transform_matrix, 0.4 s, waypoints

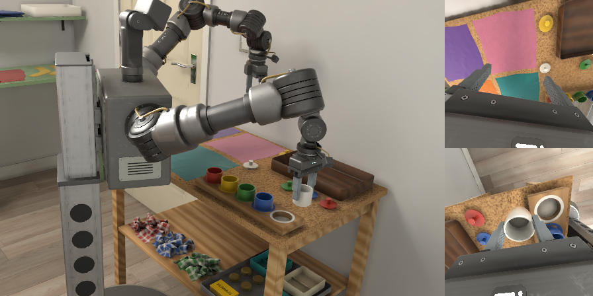R 510 -275 86, 1 0 -100, -92 -40 0, 55. L 554 262 243, 0 0 -100, 0 -100 0, 110. Base. Camera -124 -1337 687, 31 88 -36, 95 -31 6
right matrix: 0.403 -0.915 0.006 0.510 -0.915 -0.403 -0.002 -0.275 0.004 -0.004 -1.000 0.086; gripper: 0.055
left matrix: 1.000 0.000 -0.002 0.554 0.000 -1.000 -0.001 0.262 -0.002 0.001 -1.000 0.243; gripper: 0.110
base: 0.000 0.000 0.000

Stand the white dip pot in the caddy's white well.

right matrix: 0.404 -0.915 0.001 0.440 -0.915 -0.404 -0.002 -0.299 0.002 0.000 -1.000 0.080; gripper: 0.051
left matrix: 1.000 0.000 -0.001 0.554 0.000 -1.000 0.000 0.261 -0.001 0.000 -1.000 0.244
